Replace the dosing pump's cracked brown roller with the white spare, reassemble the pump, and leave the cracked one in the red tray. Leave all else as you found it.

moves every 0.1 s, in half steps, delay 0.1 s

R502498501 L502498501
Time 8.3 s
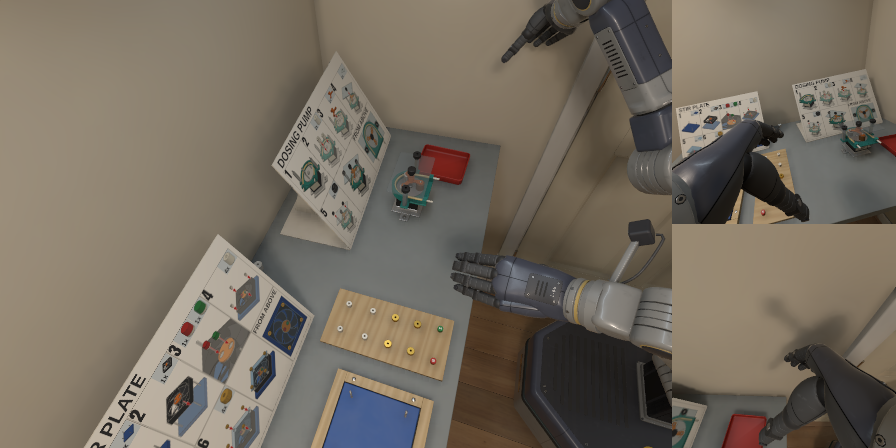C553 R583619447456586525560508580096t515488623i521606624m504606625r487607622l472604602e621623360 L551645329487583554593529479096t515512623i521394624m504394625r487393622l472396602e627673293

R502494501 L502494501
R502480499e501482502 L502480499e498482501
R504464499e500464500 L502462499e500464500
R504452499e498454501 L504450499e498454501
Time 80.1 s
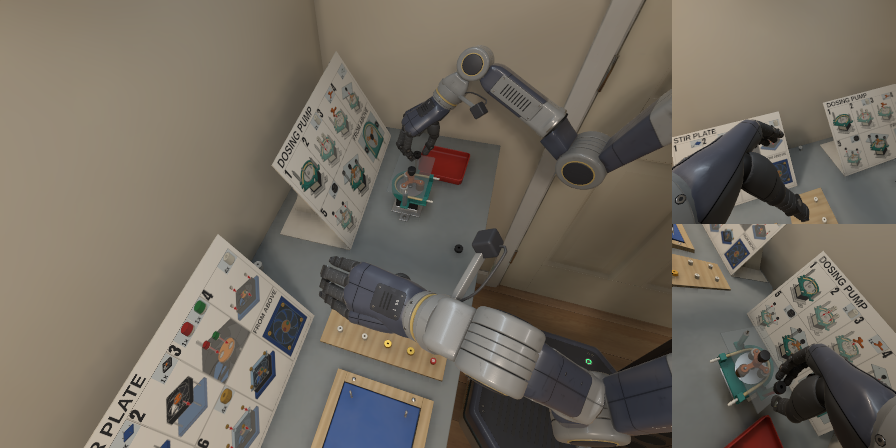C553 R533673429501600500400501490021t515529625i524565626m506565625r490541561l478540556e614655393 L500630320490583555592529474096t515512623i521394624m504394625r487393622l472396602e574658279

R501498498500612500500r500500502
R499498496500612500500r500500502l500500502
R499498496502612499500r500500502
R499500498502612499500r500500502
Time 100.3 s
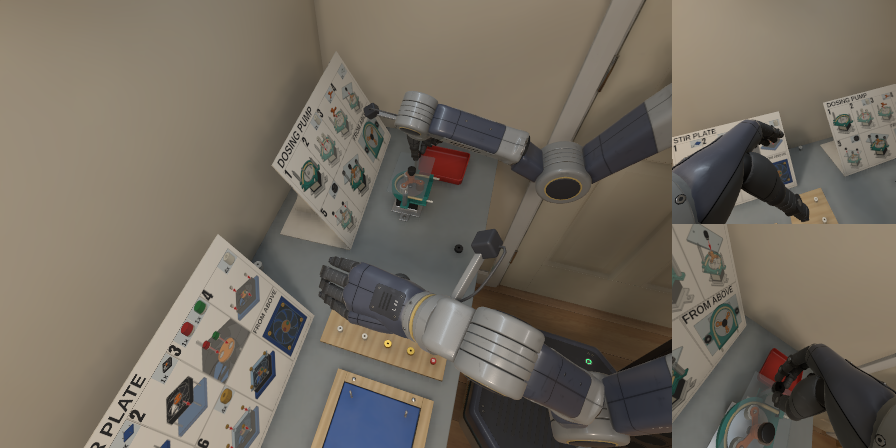C553 R533673428500600500520500598012t516534624i524561625m506559625r490541562l479540556e601651382 L500630320490583555592529474096t515512623i521394624m504394625r487393622l472396602e574658279

R501498498500388500500r500500497l500500498
R501498498500388500500
R501500498500388500500r500501497l500501498
R501500498500388500500
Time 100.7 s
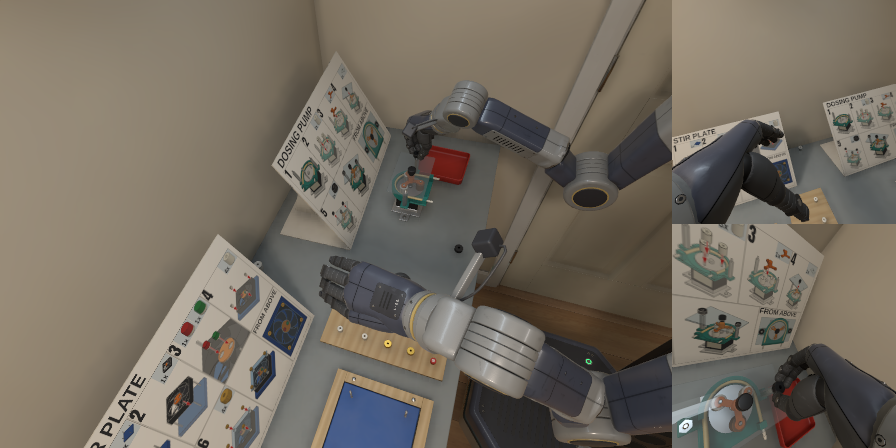C553 R533673428500600500441500580012t516534624i524562626m506560625r490540559l479540553e616658384 L500630320490583555592529474096t515512623i521394624m504394625r487393622l472396602e574658279

R501498498500388500500
R501500496500388500500r500501498l500501499
R501500496498388501500
R501498496498388499500
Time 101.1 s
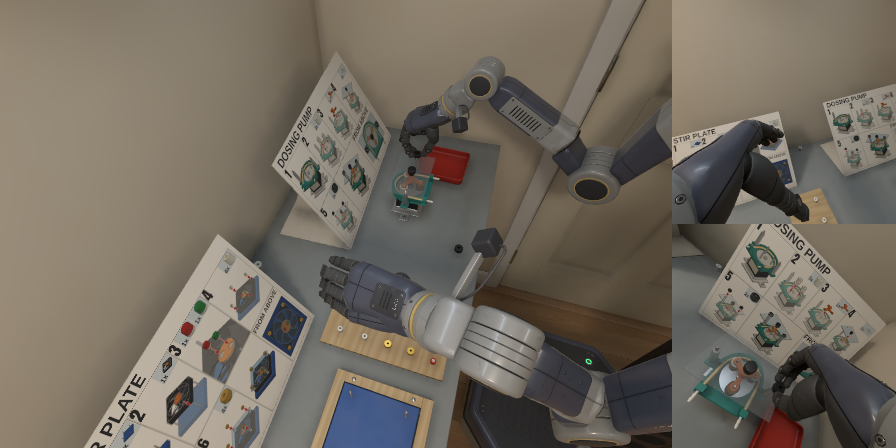C553 R533673429500600501402500521012t515534624i524561626m506560625r490542557l478541552e617657389 L500630320490583555592529474096t515512623i521394624m504394625r487393622l472396602e574658279

R501498496500388500500
R501500498498388501500
R501498498498388501500
R501498496500388500500
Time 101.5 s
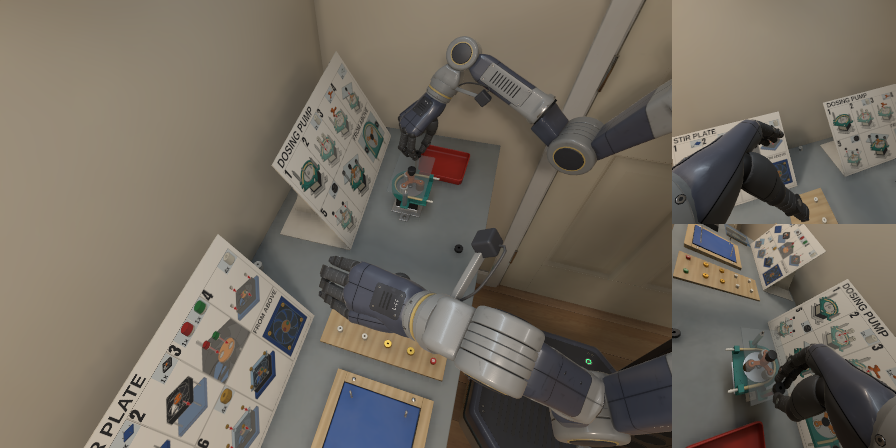C553 R533673429500600500426500433012t514533624i524560626m506559625r490542556l478541551e605644407 L500630320490583555592529474096t515512623i521394624m504394625r487393622l472396602e574658279

R501498496500390500500
R501496498500398500500
R501494498498434501500
R503492497
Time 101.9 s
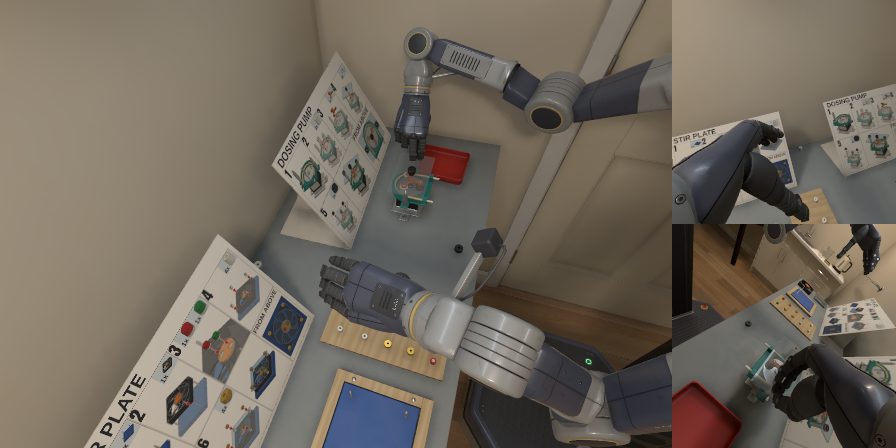C553 R533672428500600500487500401012t515533624i524560626m506559625r490542556l478541551e595629414 L500630320490583555592529474096t515512623i521394624m504394625r487393622l472396602e574658279

hold
hold
hold
hold
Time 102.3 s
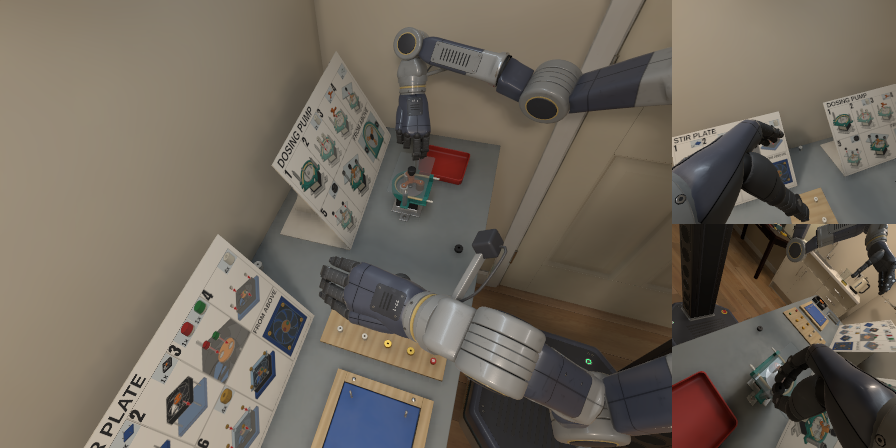C553 R533672428500600500498500400012t515533624i524560626m507559625r490542556l478541551e593626415 L500630320490583555592529474096t515512623i521394624m504394625r487393622l472396602e574658279

hold
hold
R506484490502506501500
R511472480500514500500i499494497m499495498r499501500l500500499
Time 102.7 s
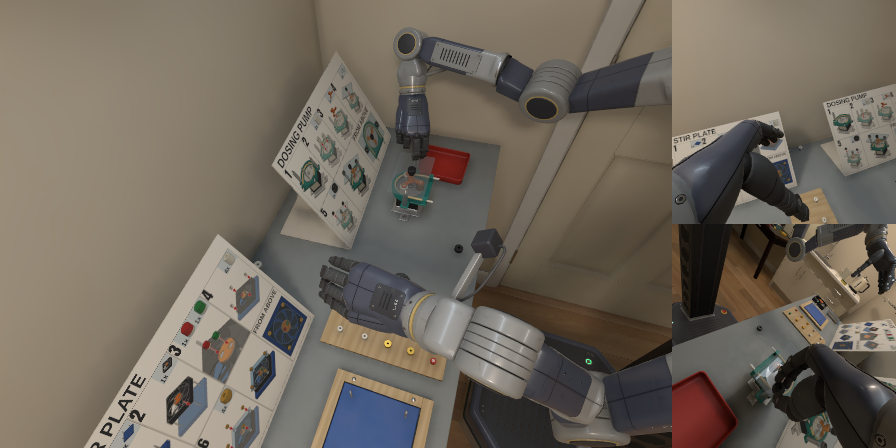C553 R533671428500600500497500400012t515533624i524560626m507559625r490542556l478541551e594627415 L500630320490583555592529474096t515512623i521394624m504394625r487393622l472396602e574658279

R519478470500526500500
R525488460500534500500
R527496455500538500500
R527500455500538500500t502512496i499493498
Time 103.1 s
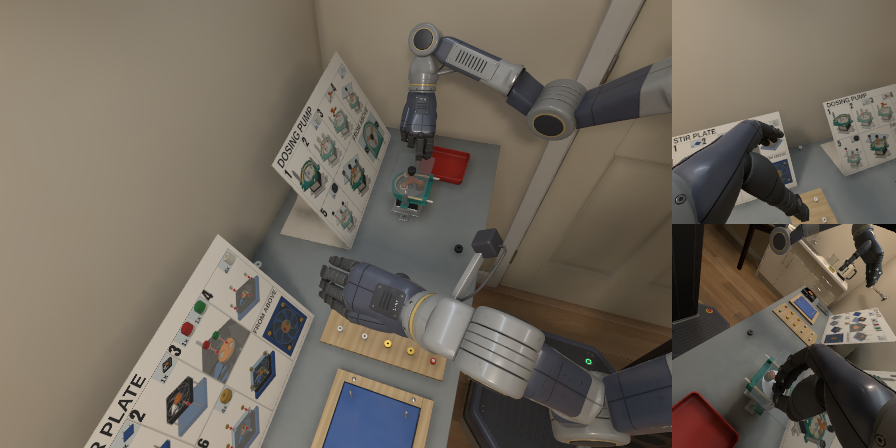C553 R537667421500600500477500403012t515533624i524561625m506559625r489543556l478541551e601640409 L500630320490583555592529474096t515512623i521394624m504394625r487393622l472396602e574658279

R525506456500538500500
R525508456498536501500
R525510456498536501500
R525514456500538500500
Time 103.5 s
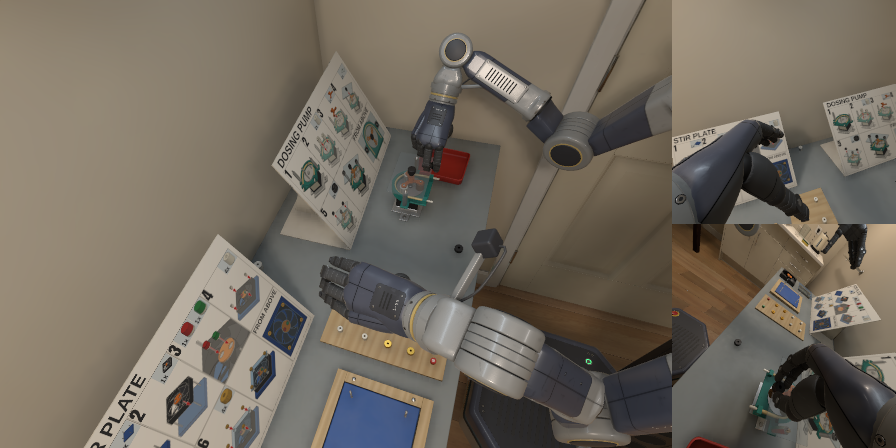C553 R542669413500600500453500412011t515534624i524561625m506559625r489543556l478541551e608649401 L500630320490583555592529474096t515512623i521394624m504394625r487393622l472396602e574658279

R524516458500538500500
R524518458500536500500
R525520460500536500500
R525522460500538500500
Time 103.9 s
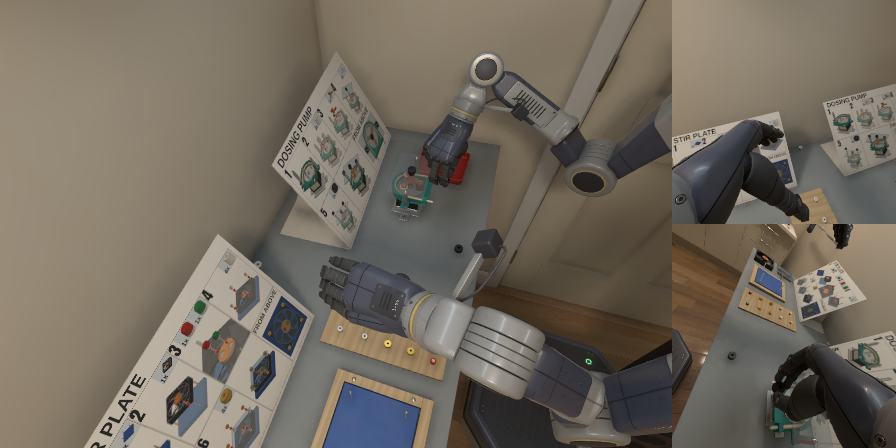C553 R547673403500600500428500431011t515534624i524561625m506559625r489543556l478541551e622659387 L500630320490583555592529474096t515512623i521394624m504394625r487393622l472396602e574658279

R523524461500538500500
R523526463500536500500
R521528463500536500500
R520530466500538500500
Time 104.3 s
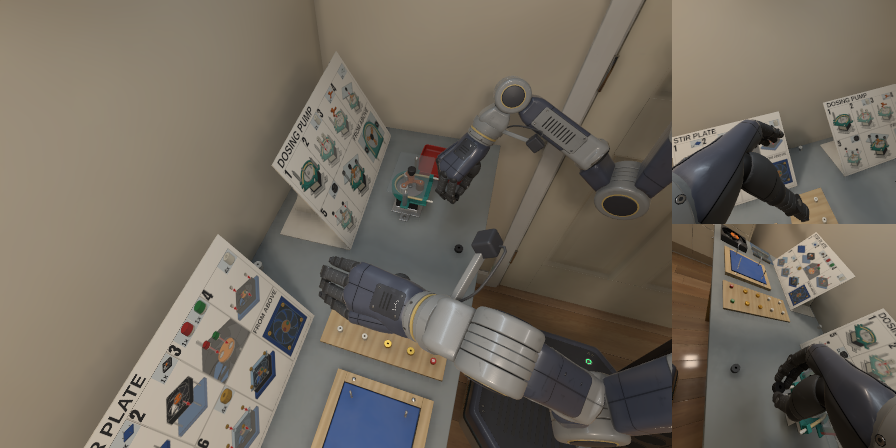C553 R552678396500600500413500451011t515534624i524561625m506559625r489543556l478541551e631662379 L500630320490583555592529474096t515512623i521394624m504394625r487393622l472396602e574658279

R520532468500538500500
R519534470500538500500
R517538473500536500500
R516542475500536500500
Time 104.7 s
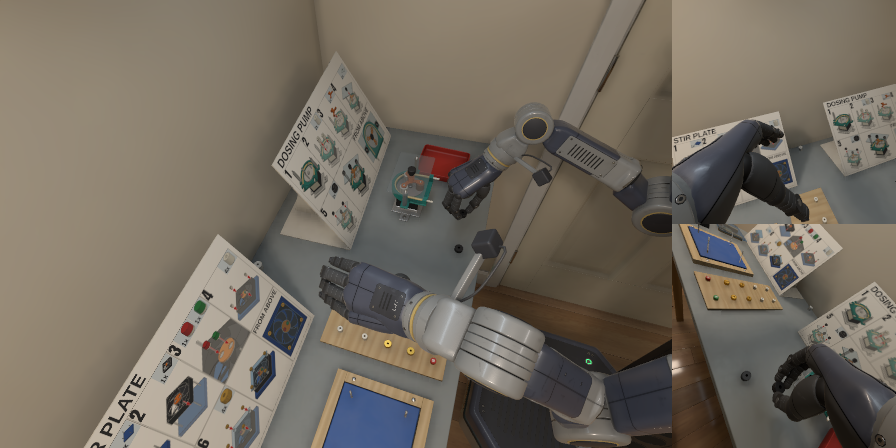C553 R556685389500600500402500478011t515534624i524561625m506559625r489543556l478541551e645663369 L500630320490583555592529474096t515512623i521394624m504394625r487393622l472396602e574658279

R513544480500538500500
R510544483501538502500
R507546488501538502500
R506544492500536500500
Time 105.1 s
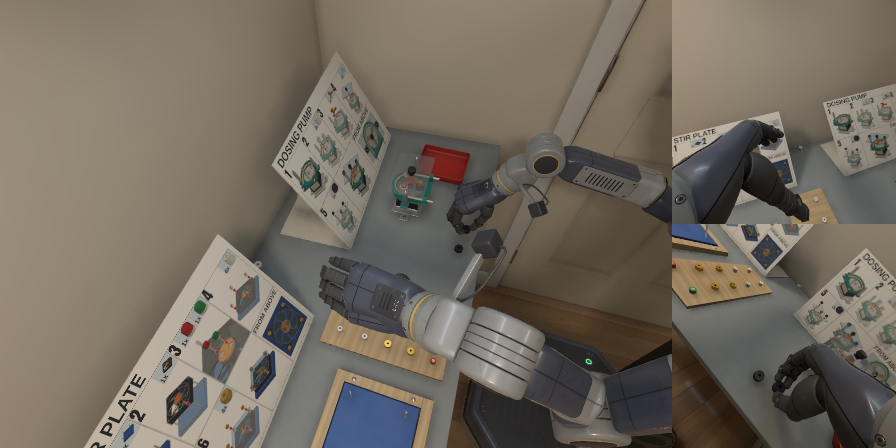C553 R558695384500600500400500509011t515534624i524561625m506559625r489543556l478541551e658661363 L500630320490583555592529474096t515512623i521394624m504394625r487393622l472396602e574658279

R505536497500528500500
R502524499500520500500
R502512499
R502502499500504500500
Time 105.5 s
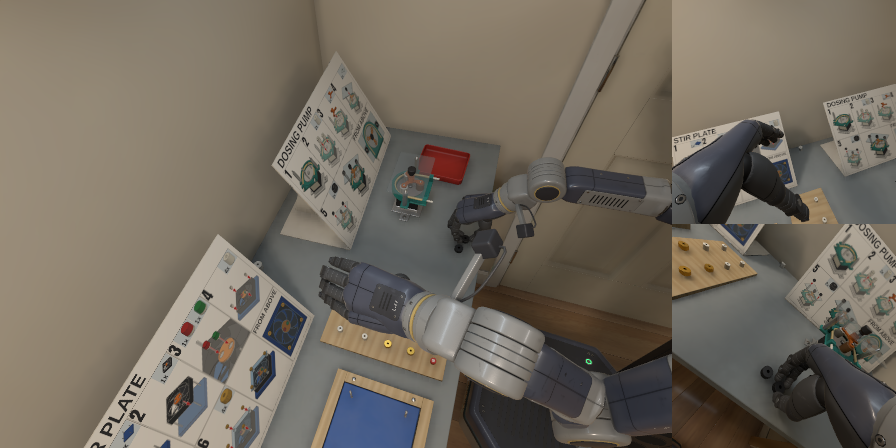C553 R559702384500600500404500528011t515534624i524561625m506559625r489543556l478541551e660660362 L500630320490583555592529474096t515512623i521394624m504394625r487393622l472396602e574658279

hold
hold
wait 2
Rt501506498i499496499m500498499
Rt500499500i500499500m500499500
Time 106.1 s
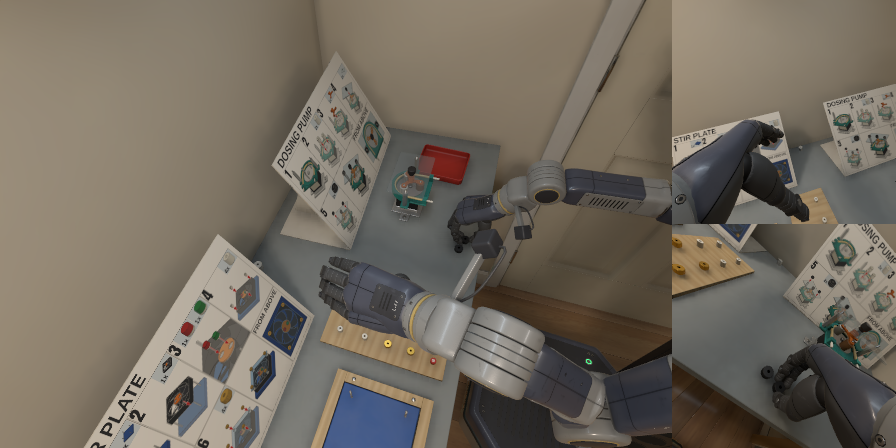C553 R559702384500600500404500529011t515533624i524561625m506559625r489543556l478541551e660660362 L500630320490583555592529474096t515512623i521394624m504394625r487393622l472396602e574658279

Rt500499500i500502500m500502500
Rt500498500i500503500m500503500
Rt500497500i500504500m500504500
R500496500t500494500i500506500m500508500r500499502l500499501
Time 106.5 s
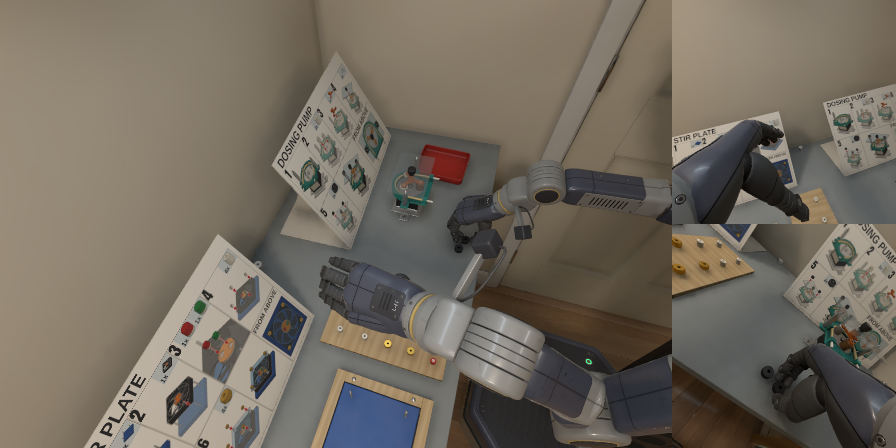C553 R559702384500600500404500529016t515531624i524563625m506561625r489543556l478541551e660660362 L500630320490583555592529474096t515512623i521394624m504394625r487393622l472396602e574658279

R500484500r500500504l501498505
R502472499r500499504l501499504
R502462499t500498500i499501500m501502500r501497504l501498504
R502458499r501498504l501499504
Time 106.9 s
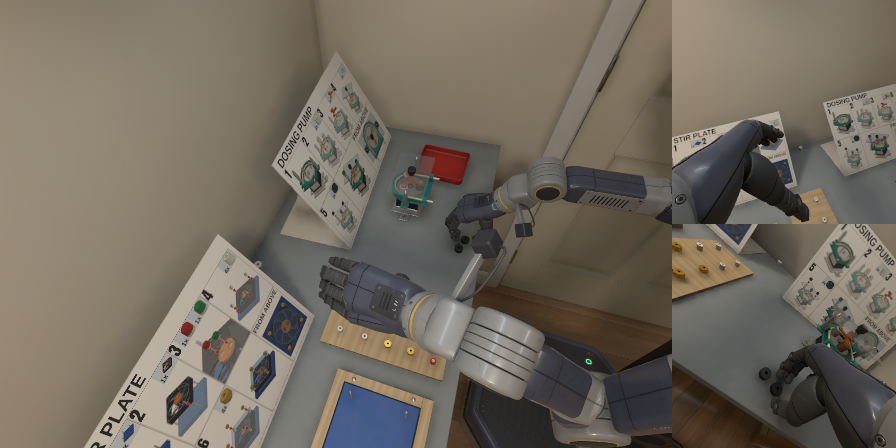C553 R559699384500600500404500529028t515526624i524569625m506569625r490542560l478540555e659660362 L500630320490583555592529474096t515512623i521394624m504394625r487393622l472396602e574658279

R502462499r500499505
R502472499l500501503
R502484499l500500501
Rl500500501
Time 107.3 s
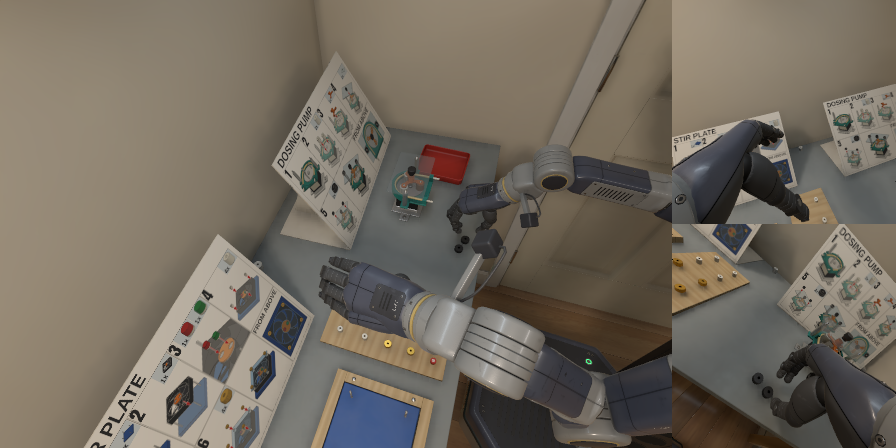C553 R559692384500600500404500529029t515525624i523569625m507569625r490540565l479539559e658661363 L500630320490583555592529474096t515512623i521394624m504394625r487393622l472396602e574658279

hold
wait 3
R501500502
hold
hold
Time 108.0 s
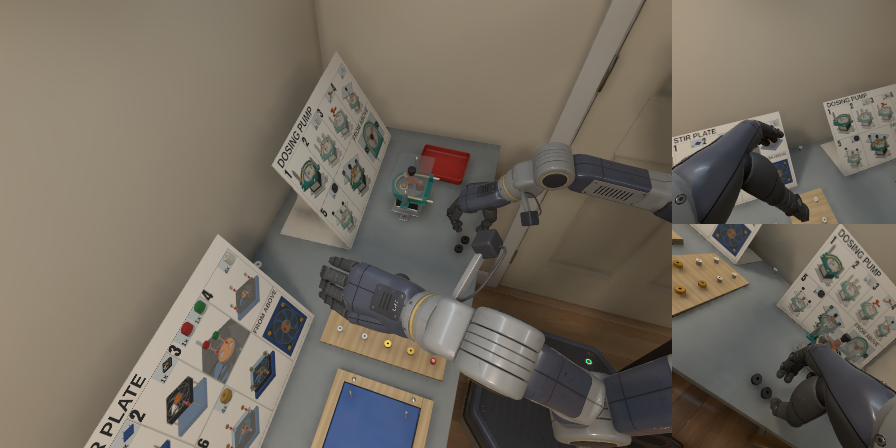C553 R559691384500600500404500529029t515525624i523569625m507569625r490540566l478539559e658661363 L500630320490583555592529474096t515512623i521394624m504394625r487393622l472396602e574658279

R502500501
hold
Ri500501500
Rt500496501i500506501m499496498
Rt500485503i498518503m499484487
Rt500473501i495528500m499474467
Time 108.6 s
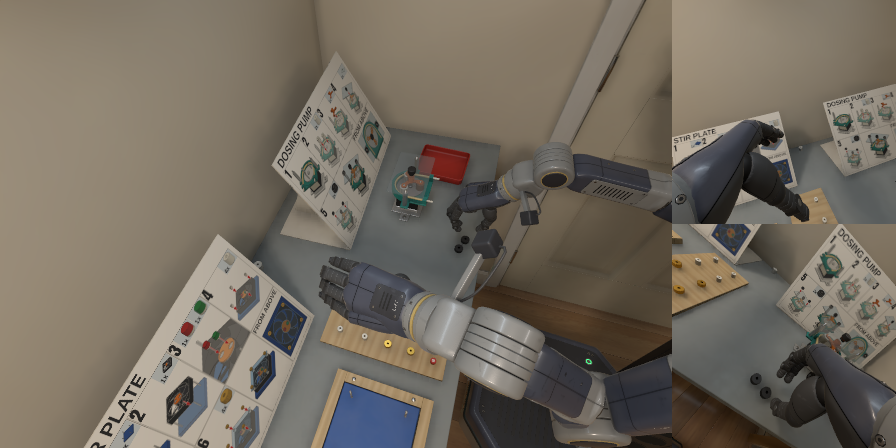C553 R559691384500600500404500529032t515522624i523573626m506567623r490540566l478539559e658661363 L500630320490583555592529474096t515512623i521394624m504394625r487393622l472396602e574658279

Rt501470498i493528497m500481462
Rt501478497i494518496m501492470
Rm501499482
hold
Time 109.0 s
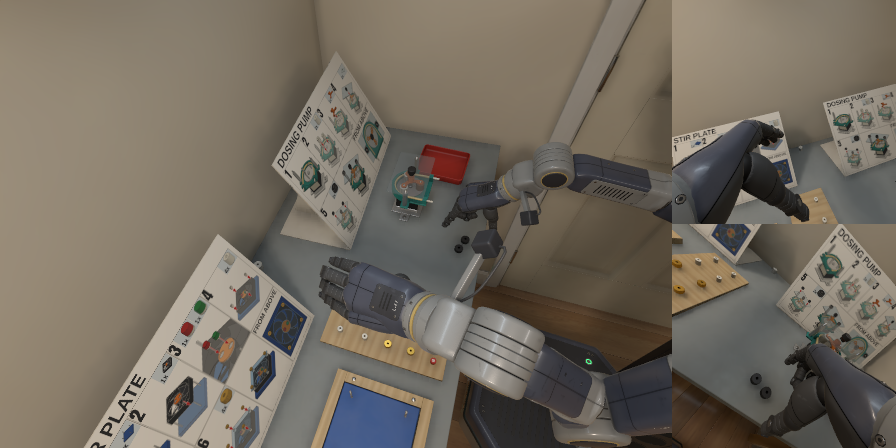C553 R559691384500600500404500529067t515492624i517604625m506544584r490540566l478539559e658661363 L500630320490583555592529474096t515512623i521394624m504394625r487393622l472396602e574658279

Rm500500495
R502496499t500508501i500496501
R499482504498506501500t500516501i500488501
R495468512495514503500t499515501i499488501
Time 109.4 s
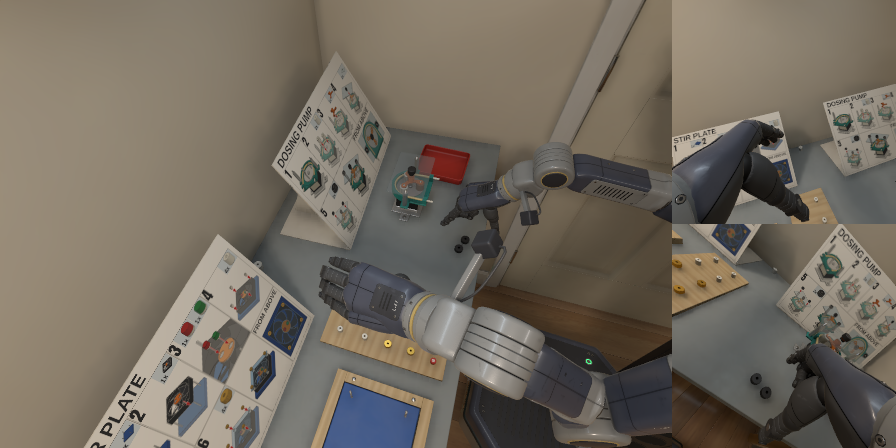C553 R559691384500600500404500529068t516490624i516603625m506544575r490540566l478539559e658661363 L500630320490583555592529474096t515512623i521394624m504394625r487393622l472396602e574658279

R489460522489522505500t499512500i499490500
R484460527485528506500t500512500i500490500
R482464532486530508500t500513500i500490500
R480466534486532508500t500512500i500491500
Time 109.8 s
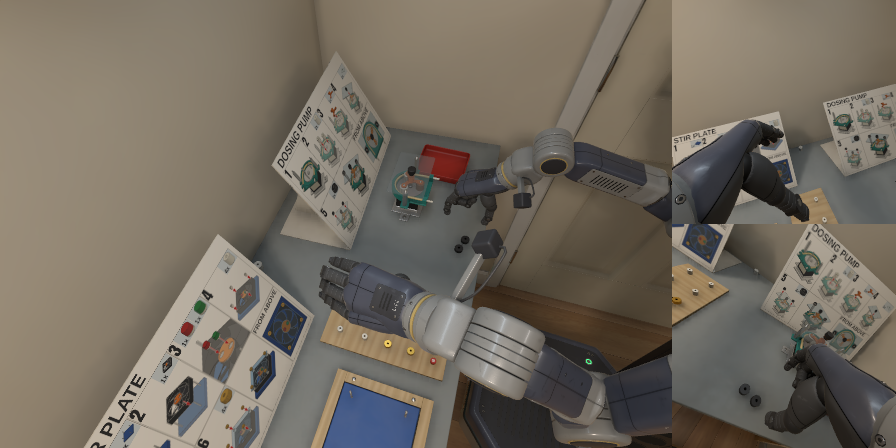C553 R556684388497600493410500543042t515508625i515588626m506544574r490540566l478539559e653662366 L500630320490583555592529474096t515512623i521394624m504394625r487393622l472396602e574658279

R481468536486532510500t500510500i500490500
R481470536487532512500t500508500i500488500
R479472537487532512500t500500499i500496499
R477472537489532511500t501507498i501492498m500500498r500500498l501501499
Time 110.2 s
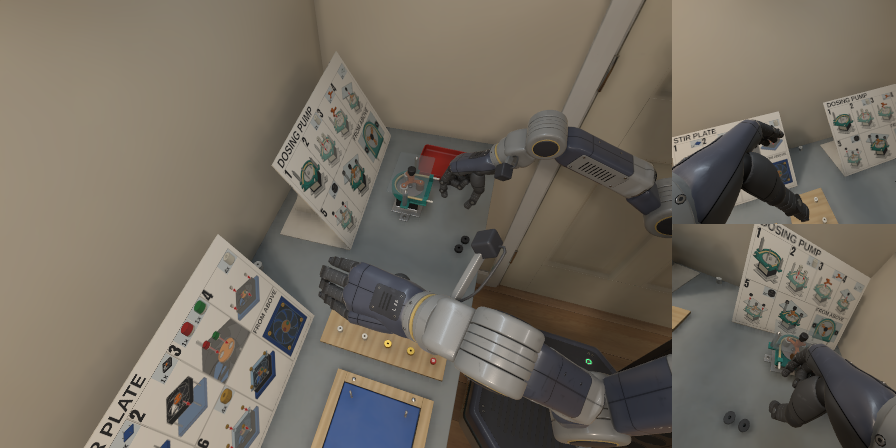C553 R550676396485597483425500566020t515523625i515573626m506543574r490540566l478539559e644663370 L500630320490583555592529474096t515512623i521394624m504394625r487393622l472396602e574658279

R477476537489530511500t500499500i500497500m500501500r500500501l501500500
R477478537489530513500t500504500i500493500m500500499r500500499
R477478537492532515500t501507499i501491498m500500497r500500497l500500498
R474480536492532515500t500501500i500499500m500500501r500500501l500500501
